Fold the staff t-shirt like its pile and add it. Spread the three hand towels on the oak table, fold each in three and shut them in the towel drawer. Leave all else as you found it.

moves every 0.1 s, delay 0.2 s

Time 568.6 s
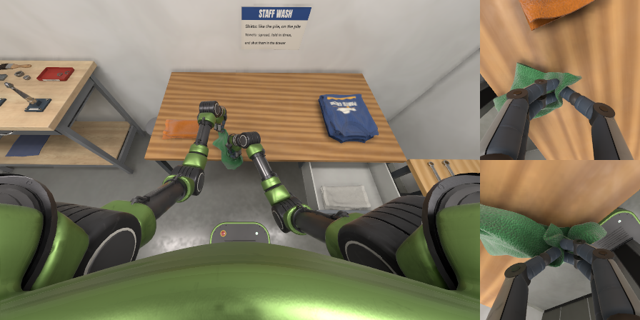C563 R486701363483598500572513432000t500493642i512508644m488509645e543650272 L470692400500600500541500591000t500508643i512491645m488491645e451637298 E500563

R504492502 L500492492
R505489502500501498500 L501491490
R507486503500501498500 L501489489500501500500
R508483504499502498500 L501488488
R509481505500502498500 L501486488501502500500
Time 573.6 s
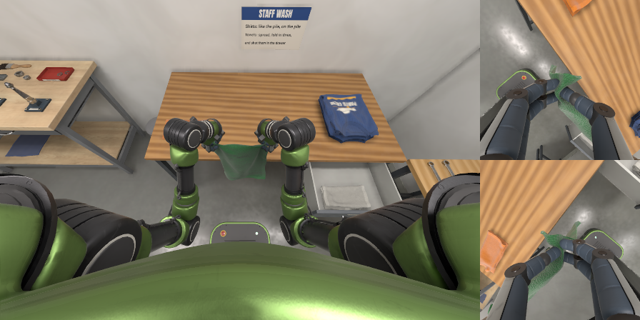C563 R522637339500597524569517429000t500492642i512508645m488509645e550653261 L473637338500597524567482572000t500508643i512492645m488492645e448653260 E500563

L500499499501501500500
hold
hold
hold
hold
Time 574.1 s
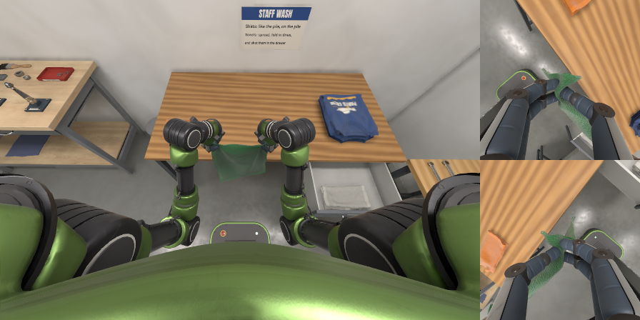C563 R522637339500597524569517429000t500492642i512508645m488509645e550653261 L473636338500597524567482572000t500508643i512492645m488492645e448653260 E500563

hold
hold
R500500499 L500500498
R500503498 L500503498
R501506497 L500506497499499500500
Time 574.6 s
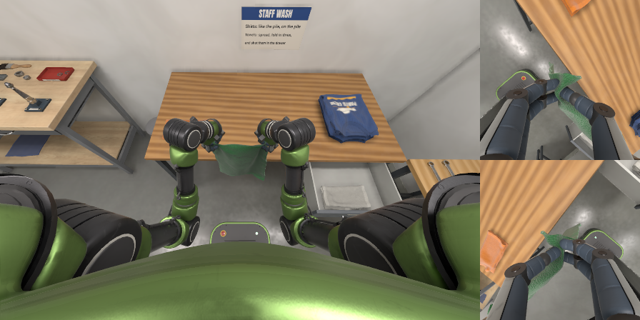C563 R522637339500597524569517429000t500492642i512508645m488509645e550653261 L473636338500597525568482571000t500508643i512492645m488492645e447653260 E500563

R501510496 L500510497
R501513496499500500500 L500513496
R500516496 L500516496499500500500
R500518496499501500500 L499519495
R500521496499501500500 L499521496498500500500
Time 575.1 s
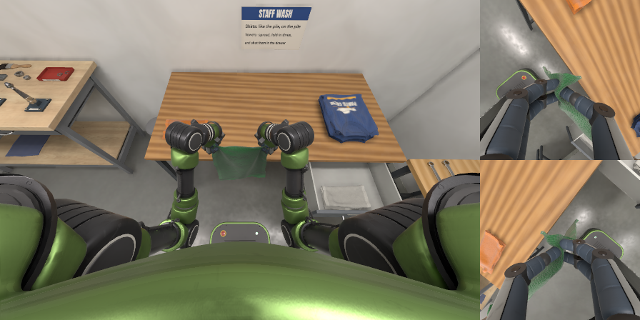C563 R523640338500597523569517429000t500492642i512508645m488509645e551653258 L473640337500597523567483572000t500508643i512492645m488492645e447653257 E500563

R501524495498501500500 L499524495
R501527496 L499527496498499500500
R501529496498501500500 L499529496498499500500
R501532497498501500500 L500532497498499500500
R501534498497501501500 L500534499498498499500
